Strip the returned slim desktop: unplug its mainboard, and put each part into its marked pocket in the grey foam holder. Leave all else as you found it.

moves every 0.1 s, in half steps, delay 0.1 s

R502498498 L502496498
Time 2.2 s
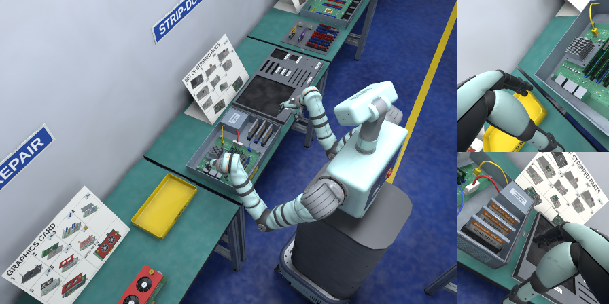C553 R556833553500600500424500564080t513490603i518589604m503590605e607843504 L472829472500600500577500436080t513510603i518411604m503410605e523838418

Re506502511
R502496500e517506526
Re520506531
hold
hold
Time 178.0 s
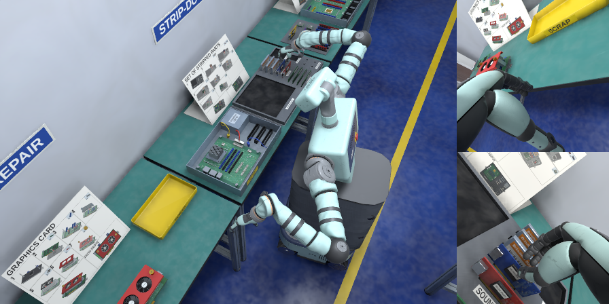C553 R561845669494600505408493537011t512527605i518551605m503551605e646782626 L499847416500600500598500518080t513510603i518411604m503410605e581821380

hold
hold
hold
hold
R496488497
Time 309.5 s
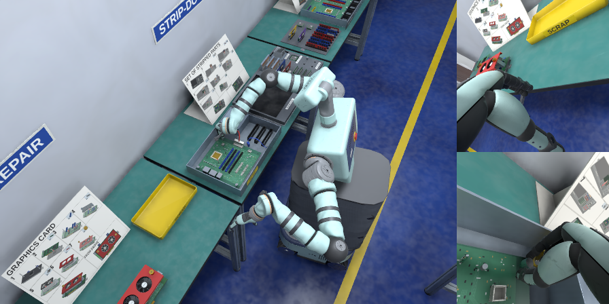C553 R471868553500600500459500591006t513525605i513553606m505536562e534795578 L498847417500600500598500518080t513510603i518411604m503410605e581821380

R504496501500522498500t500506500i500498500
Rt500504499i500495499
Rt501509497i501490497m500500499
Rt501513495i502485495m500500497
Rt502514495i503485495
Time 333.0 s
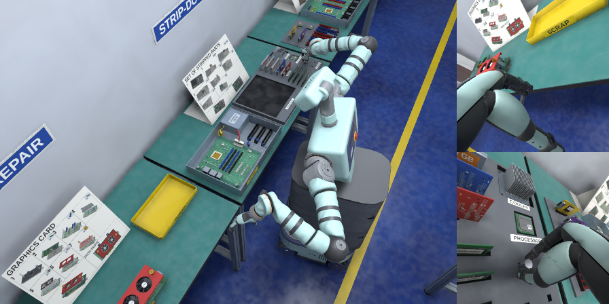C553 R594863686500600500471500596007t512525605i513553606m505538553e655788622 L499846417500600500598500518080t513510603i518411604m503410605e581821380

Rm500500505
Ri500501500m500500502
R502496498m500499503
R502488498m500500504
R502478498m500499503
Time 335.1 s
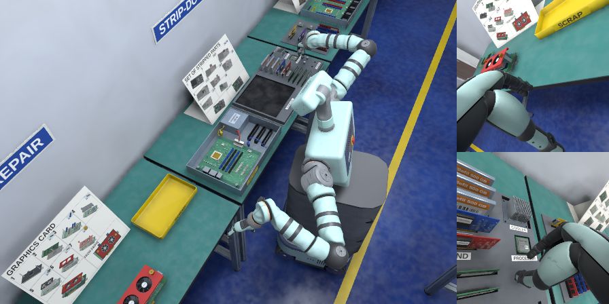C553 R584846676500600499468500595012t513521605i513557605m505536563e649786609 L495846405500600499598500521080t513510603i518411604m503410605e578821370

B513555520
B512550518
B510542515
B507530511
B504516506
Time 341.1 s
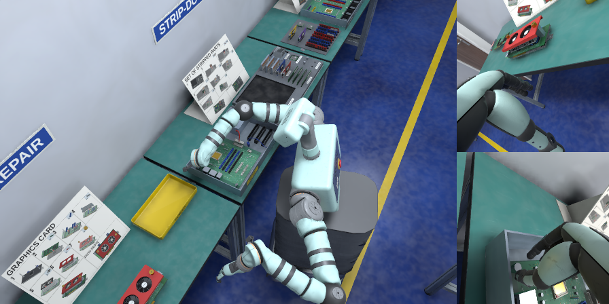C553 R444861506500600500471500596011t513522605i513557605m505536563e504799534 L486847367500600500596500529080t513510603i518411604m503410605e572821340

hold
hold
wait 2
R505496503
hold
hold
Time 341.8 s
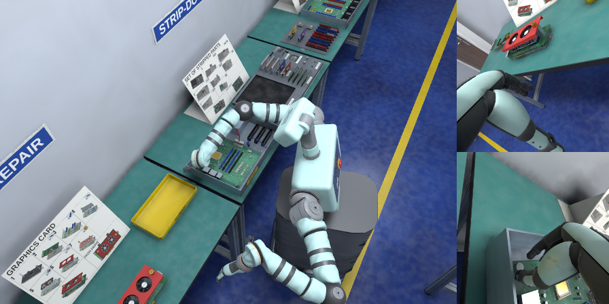C553 R444862506500600500471500596011t513522605i513557605m505536563e504799534 L486847367500600500596500529080t513510603i518411604m503410605e572821340

R502498502
hold
hold
R504502503
R504508501
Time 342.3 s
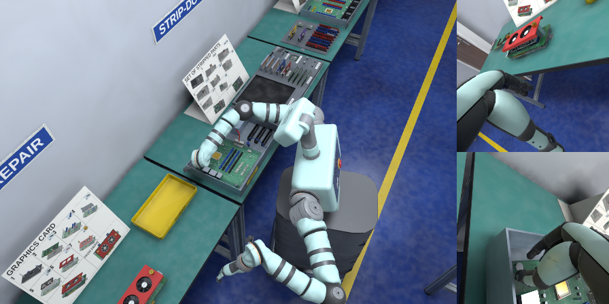C553 R444862507500600500471500596011t513522605i513557605m505536563e504799535 L486847367500600500596500529080t513510603i518411604m503410605e572821340

R502514500
R502518500
R504518501
R504514501
hold
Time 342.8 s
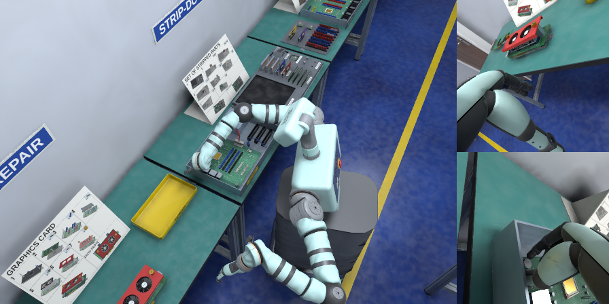C553 R444868507500600500471500596011t513522605i513557605m505536563e503802534 L486847367500600500596500529080t513510603i518411604m503410605e572821340

R502498502
Rt500503500i500497500
Rt500506500i500495500
Ri500494500
Rt500506500i501494500
Rt500505500i501494500
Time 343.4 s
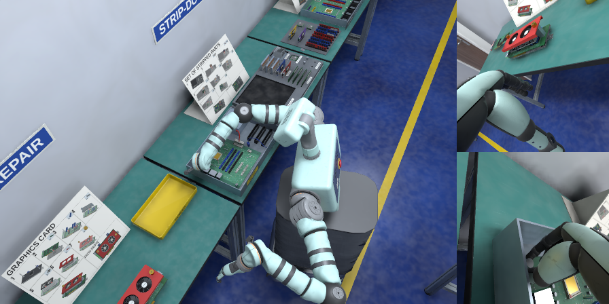C553 R444868507500600500471500596005t513527605i513553606m505536563e503803534 L486847367500600500596500529080t513510603i518411604m503410605e572821340

Rt500502499i501498499
Rt500506498i501494498m500500499
Rt500510496i501490496m500500497
Rt501512496i502489496
Rt501511496m500500497
Ri502489496m500500497
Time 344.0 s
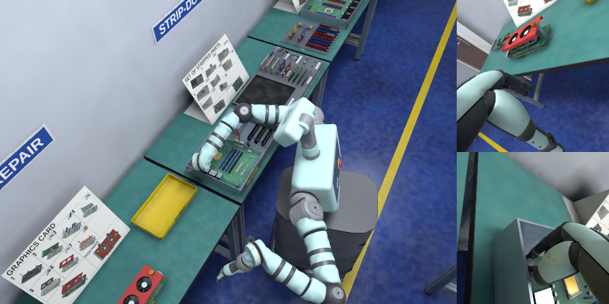C553 R444868507500600500471500596001t513529604i514550605m505536560e503803534 L486847367500600500596500529080t513510603i518411604m503410605e572821340

hold
Rm500500497
R504496501500498500500
R504496501500484500500
R502494500498466500500m500500498
R504496501498438500500
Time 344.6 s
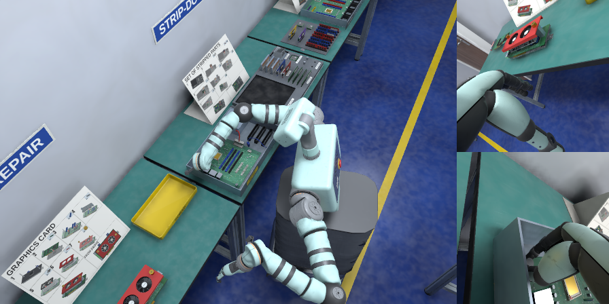C553 R444868507500600500466500594001t513529604i514550605m505536556e503803536 L486847367500600500596500529080t513510603i518411604m503410605e572821340

R504496501500412500500
R504496501500400500500t502511497m500501498
R504496501498396500500
R504496501498396500500
R502496500498396500500
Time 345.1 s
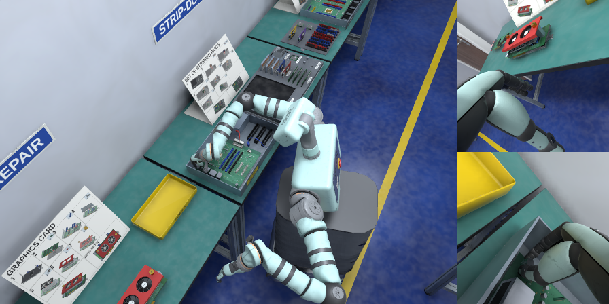C553 R444868507501600500409500541001t513530604i514550605m505537553e507807558 L486847367500600500596500529080t513510603i518411604m503410605e572821340

R502498500498398500500
R504498501498398500500
R504498501498396500500
R502498500498396500500
R502498500498398500500
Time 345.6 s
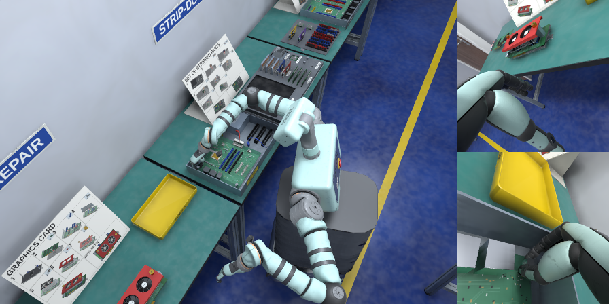C553 R445868507501600501416501447001t513530604i514550605m505538553e514815572 L486847367500600500596500529080t513510603i518411604m503410605e572821340

R502496500498398500500
R502496500498398500500
R502498500498402500500
R504498499500424500500
R504496499500454500500t501508497i501491497
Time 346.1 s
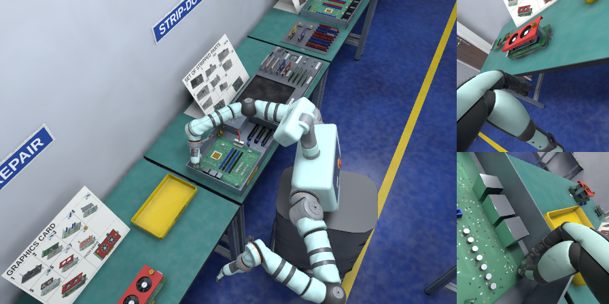C553 R444868507500600500495500400001t514530605i514550605m505538553e509825560 L486847367500600500596500529080t513510603i518411604m503410605e572821340

R504496501502492500500t500503499i500498499
R504498501502526500500t500501500i500501500
R504496501502560500500t500499500i500502500
R504496503502586500500i500503500e532486574
R504498503500596500500t501499499i500503500
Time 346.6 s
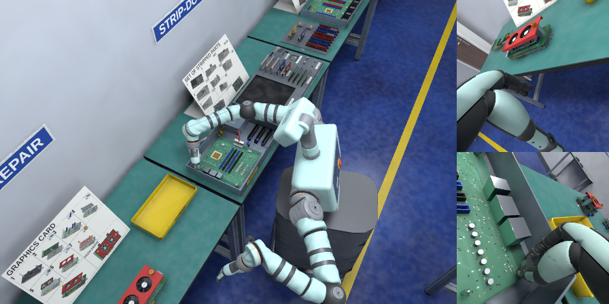C553 R444868506500600500491500400004t514527605i514551605m505538553e509825561 L486847367500600500596500529080t513510603i518411604m503410605e572821340

R504498501500598502500t500495499i500505500m500500501
R502498500500598502500t499495500i499504500m500499505
R502496500500596502500i499505500m500500505
R502496498500596502500t499499500i498505500m500500505
R500496500500596502500m500500502
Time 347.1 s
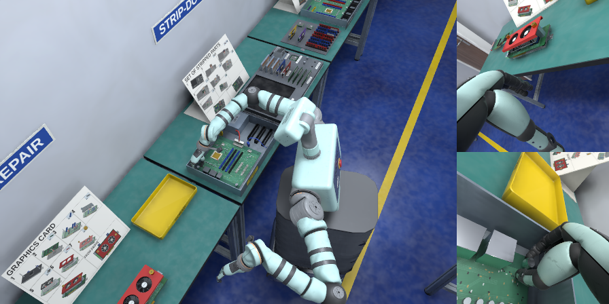C553 R445868507501600500415501447010t513523604i513555605m505537557e514813572 L486846367500600500596500529080t513510603i518411604m503410605e572821340

R500494502500598502500i499500500m500500502
R502494502502598500500i500498500m500500502
R502496502502598500500
R502496502504598501500m500500502e469472412
R502496500504598501500
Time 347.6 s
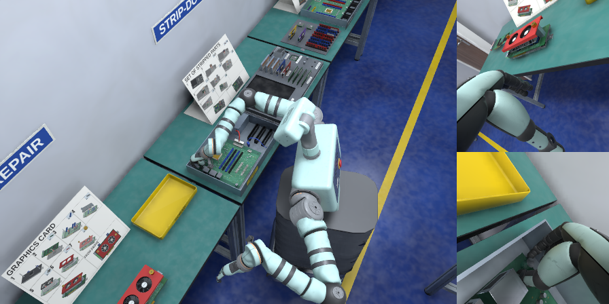C553 R444868507501600498407501536011t513523604i512557605m505537560e508806559 L486847367500600500596500529080t513510603i518411604m503410605e572821340

R502494500504596501500t500501500i500498500m500500502
R504492501504580499500t500504500i500496500
R504494501502560498500
R502496500502542500500i501496500
R502496502502524500500t500503500i501496500
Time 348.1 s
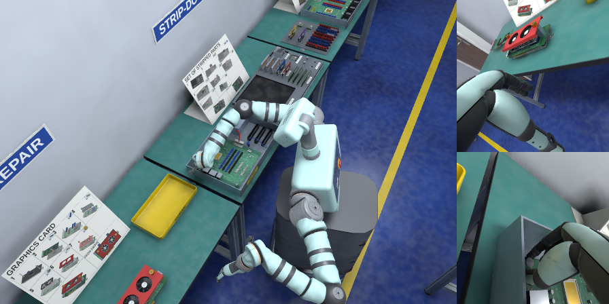C553 R444868506500600499460501592006t513526604i513554605m506537562e503802537 L486847367500600500596500529080t513510603i518411604m503410605e572821340

R504494501500510500500t500503500i501496500
R504496501t500503500i500497500
Rt500504500i499500500
Rt500502500i500496499
R504496501500498500500t500505498i501492497m500500498
R504498503500486500500t501509497i502488496m500500497
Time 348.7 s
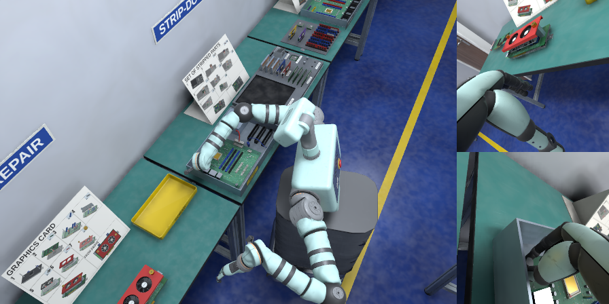C553 R444868506500600500471500596002t513529605i513552606m506537562e503802534 L486847367500600500596500529080t513510603i518411604m503410605e572821340

R502498502500466500500i502488496
R502496500500436500500t501510497m500500497
R504498501500410500500
R504498503500400500500m500500497
R504498501498398500500
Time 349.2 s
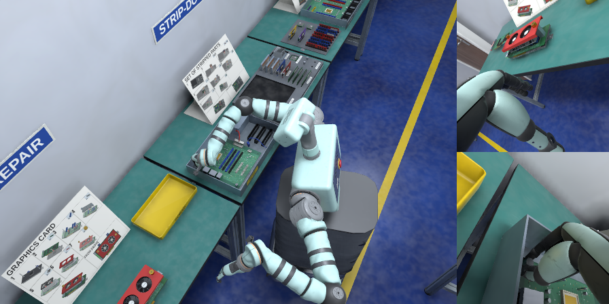C553 R444868506500600500431500572001t513530604i513550605m506537558e505803547 L486847367500600500596500529080t513510603i518411604m503410605e572821340

R502498500498398500500e530530586
R502498500498398500500t500509497m500500498
R504498501498398500500
R504498501498396500500
R504498501498396500500t502509497m500500498
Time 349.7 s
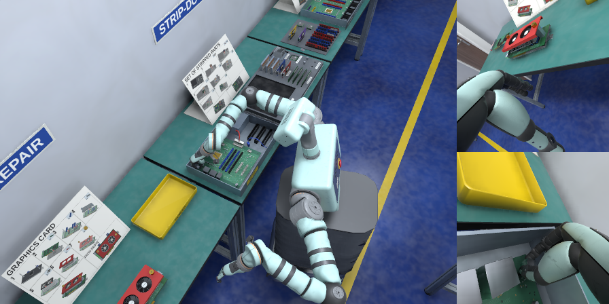C553 R445868506501600501401501483001t512530604i513550605m506537556e512810569 L486847367500600500596500529080t513510603i518411604m503410605e572821340

R502498502498398500500
R502498502498398500500
R502498500498398500500
R502498500498398500500
R502498500500400500500
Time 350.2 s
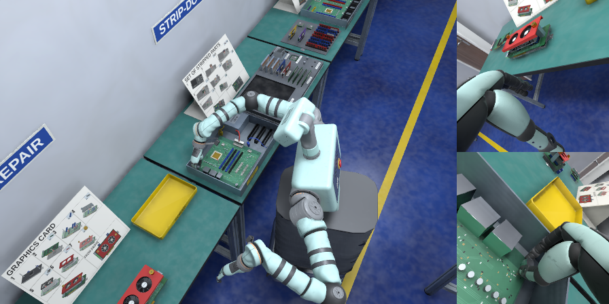C553 R444868507500600501459501409001t512529604i513550605m506537554e513821569 L486847367500600500596500529080t513510603i518411604m503410605e572821340

R504498499500424500500
R504498499500454500500t500508498i501492498m500501499
R504498501502492500500t500503499i500498499m500500499
R504498501502526500500t500501500i500501500m500500501
R504498503502560500500t500500499i500502500m500499501
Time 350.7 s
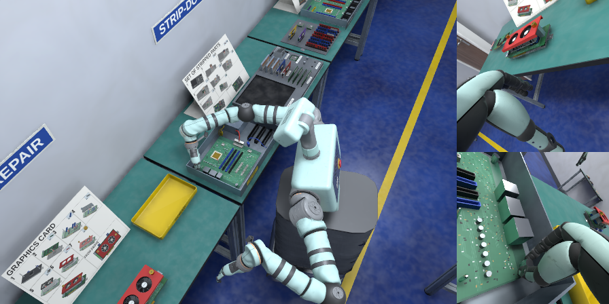C553 R444868506500600499513499401003t513528605i513549605m506538553e507824555 L486847367500600500596500529080t513510603i518411604m503410605e572821340

R502498502502586500500t501499500i500503500e532484574
R504498503500596500500t501498500i500503500
R504496501500598500500t501496500i500505500
R502496500500598502500i499503500m500500501
R502496500500596502500i499503500m500500502
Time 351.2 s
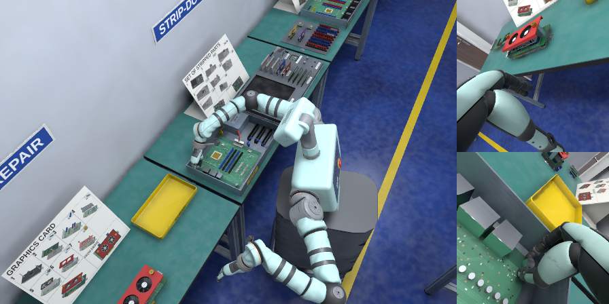C553 R444868507501600501440502420006t513525604i513553605m506537554e514818571 L486846367500600500596500529080t513510603i518411604m503410605e572821340

R502496498500596502500t500499500i499503500
R502496500500598502500m500499503
R502494502500598502500m500499503
R500494502502598502500m500499503
R500494500504598501500
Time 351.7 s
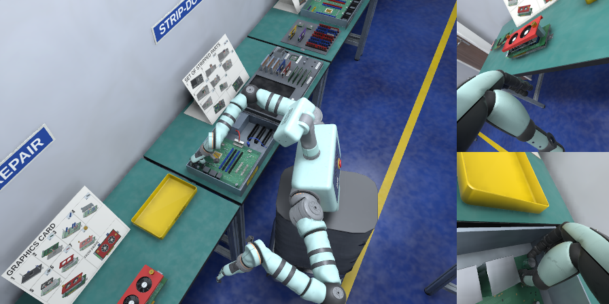C553 R445868506501600499400501499010t513523604i512557605m506536557e511806566 L486847367500600500596500529080t513510603i518411604m503410605e572821340

R502496500504598501500m500500502e470472408
R502496500502598500500t500499500i500499500
R502494500502596500500t500502500i500498500m499501503
R504494501504580501500t500504500i501496500
R504494501504560499500i501496500
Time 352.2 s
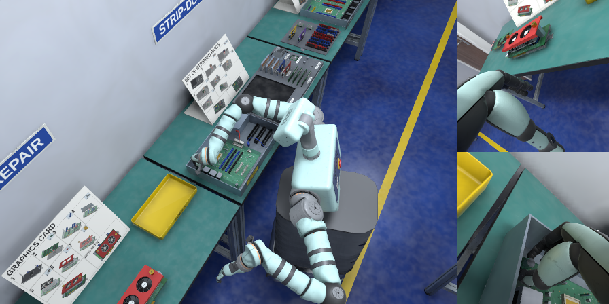C553 R444868506500600498439501580010t513523604i512556605m506535560e504800543 L486847367500600500596500529080t513510603i518411604m503410605e572821340

R504494503502540498500t500504500i501496500
R502494502500524500500t500504500i500496500
R502496500500512500500i500496500
Rt500499500i500495500
Rt500502499i500497499
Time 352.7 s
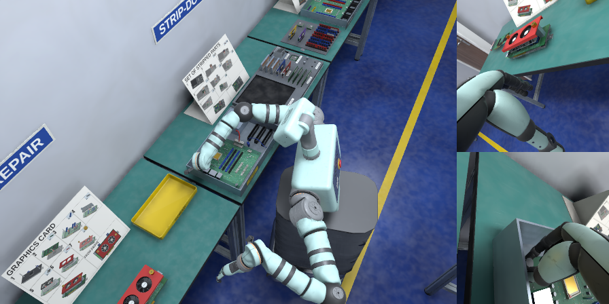C553 R444868506500600500471500596003t513528605i513552606m505536562e503800533 L486847367500600500596500529080t513510603i518411604m503410605e572821340

Rt501507498i501493497m500500499
R504498501t501511497i502490496m500500497
R504496501500498500500
R504496501500484500500i501490497m500500497
R504498503500466502500m500500497
R504498503500436500500
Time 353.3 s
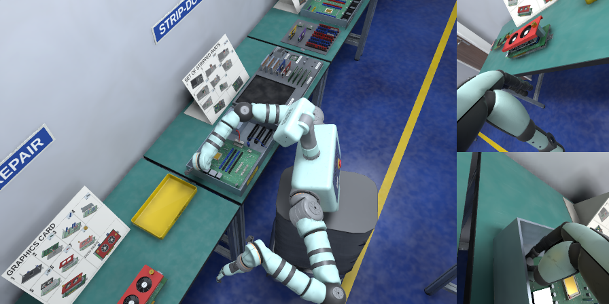C553 R444868506500600500466500594001t513530604i514551605m505536559e503800534 L486847367500600500596500529080t513510603i518411604m503410605e572821340

R502498502500410500500m500500497
R502498502498400500500
R504498501498398500500
R504498501500396500500m500500498e529528588
R504498501498396500500
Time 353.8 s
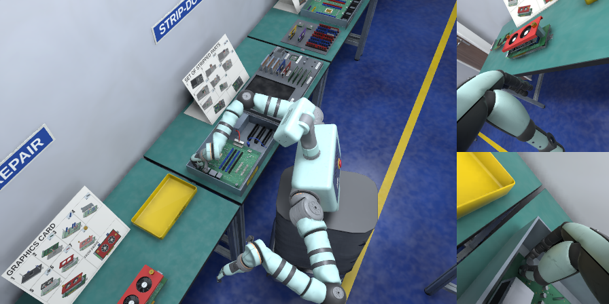C553 R444868506500600500409500541001t513530604i513551605m505537555e507803556 L486846367500600500596500529080t513510603i518411604m503410605e572821340

R504498501498396500500
R504498501498396500500m500501499
R502498500498396500500
R502498500498398500500
R502498502498398500500
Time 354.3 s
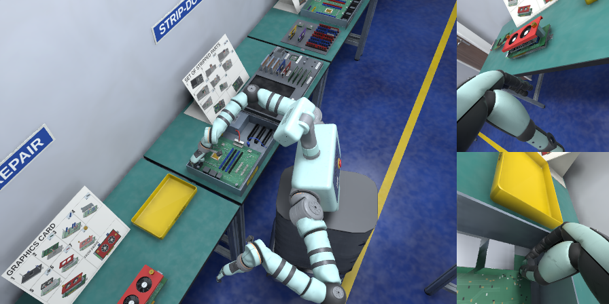C553 R445868506501600501416501446001t512530604i513551605m505537553e514811572 L486846367500600500596500529080t513510603i518411604m503410605e572821340

R502498500498398500500
R502498500498396500500
R502498498498400500500
R504498499500424500500
R504498499500454500500t500507498i501493498
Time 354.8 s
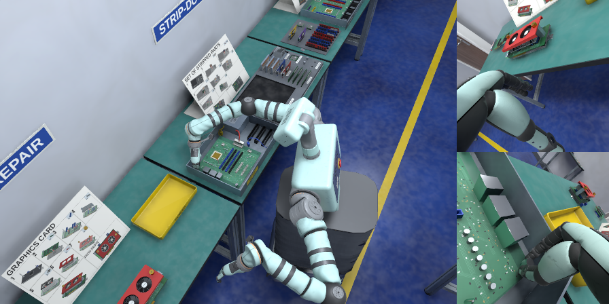C553 R444868507500600500496500400002t513529604i513550605m505538553e509823560 L486846367500600500596500529080t513510603i518411604m503410605e572821340

R504498501502492500500t500503499i500498499
R504498501502526500500t500501500i500501500
R504498501502560500500t500500499i500502500
R504498503502586500500t501499500i500503500
R504498503502596500500t501499500i500503500
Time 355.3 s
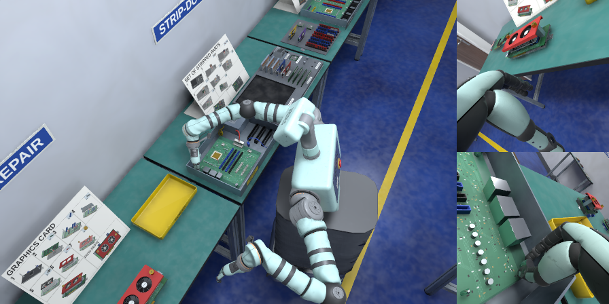C553 R444868506500600500491500400004t512527605i513551605m505538553e509824561 L486847367500600500596500529080t513510603i518411604m503410605e572821340

R502498500500598502500t500496500i499505500m500500501
R502496500500598502500t500496500m500499504
R502494500498596502500
R502496498500596502500i499503500m500499506
R502496500500598502500i500501500
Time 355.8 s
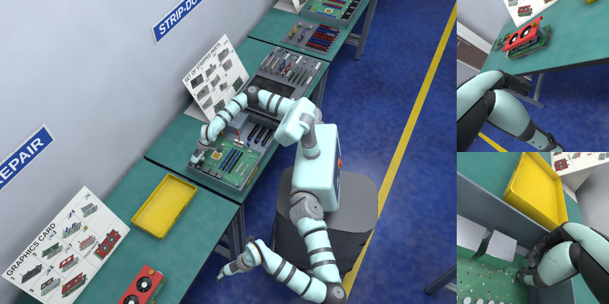C553 R445868507501600500415501447010t513523604i513556605m505537556e514812572 L486846367500600500596500529080t513510603i518411604m503410605e572821340

R502494502502598502500m500500504
R502496502502598500500
R500496502502598500500i500499500
R500494500504598501500m500500501e470470408
R502494500504598501500
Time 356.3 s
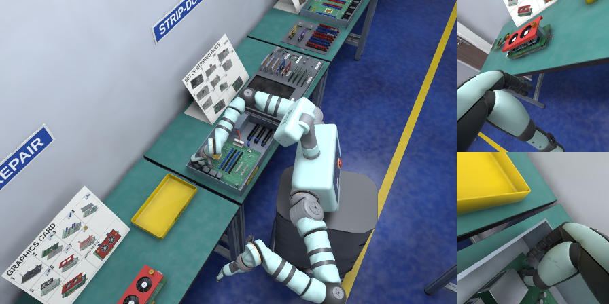C553 R444868507501600498407501536010t512523604i513557605m505536561e508805559 L486847367500600500596500529080t513510603i518411604m503410605e572821340

R504494501504596501500t500502500i500498500
R504494501502580500500t500505500i500495500
R502494500502560500500
R502494502502542498500t500504500i500495500
R504496503502524498500t500504500i501495500
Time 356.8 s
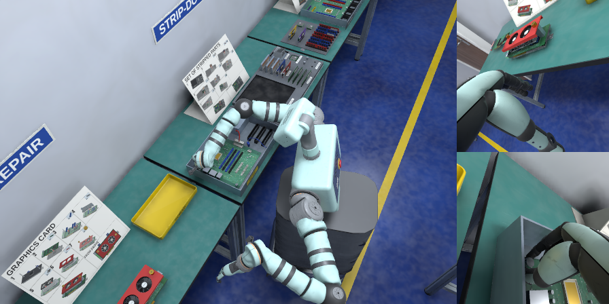C553 R444868506500600499460501592005t513527604i513553605m505536562e504800537 L486847367500600500596500529080t513510603i518411604m503410605e572821340

R504496501502510500500t500504500i501495500
Rt500502499i500497499
Rt501506498i501493497m500500499
Rt501510496i502489495m500500497
R502496500498498500500
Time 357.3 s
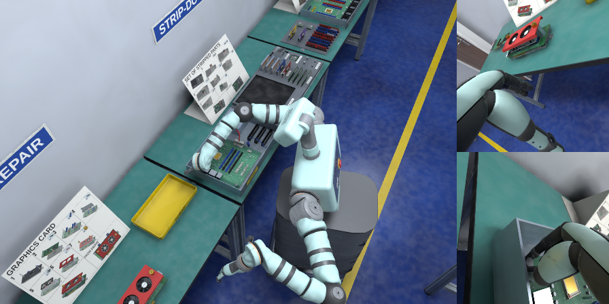C553 R444868507500600500470500596001t513529604i513550605m505536562e503801533 L486847367500600500596500529080t513510603i518411604m503410605e572821340

R502496500498486500500t501510497m500500497
R504496501500466500500i501489497m500500497
R504496501500436500500
R502496500500410500500m500500497
R504496503500400500500
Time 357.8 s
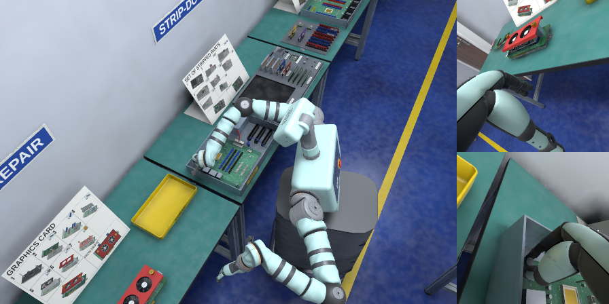C553 R444868506501600500438500578001t513530604i513551606m505536557e504800541 L486847367500600500596500529080t513510603i518411604m503410605e572821340

R504498501498400500500
R502498500498398500500i502489496m500500498
R502498500498398500500e530532575
R504498501498398500500
R504498501498396500500m500501499
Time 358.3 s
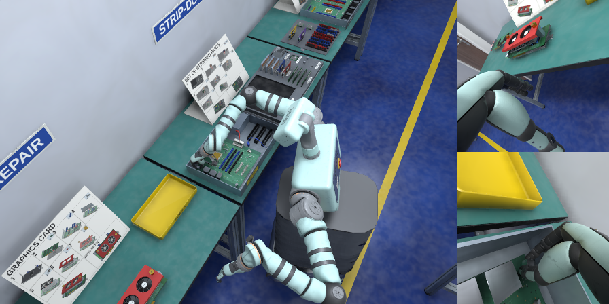C553 R444868506501600501400501493001t512530604i513550605m505536554e511807565 L486847367500600500596500529080t513510603i518411604m503410605e572821340

R504498501498396500500
R502498502498398498500
R502498502498398498500
R502498500498398500500
R502498500498396500500
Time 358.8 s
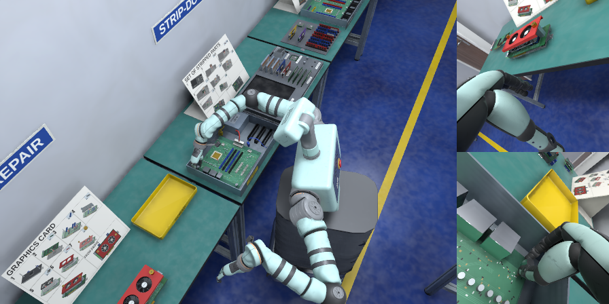C553 R444868507501600501450501413001t513530604i513550605m505537553e514818571 L486847367500600500596500529080t513510603i518411604m503410605e572821340

R502498500498400500500
R504498499500424500500
R504498499500454500500t500508498i501492498
R504498501502492500500t500503499i500498499
R504498501504526501500t500501500i500501500
